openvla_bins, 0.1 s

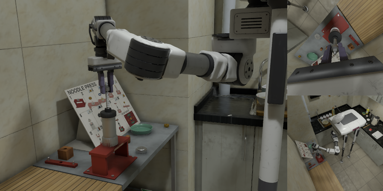R -133 -21 1001, 3 97 23, -81 16 -57, 21. Base. Camera 501, -4 -97 -23

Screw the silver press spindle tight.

128 128 128 128 129 128 26 128 128 128
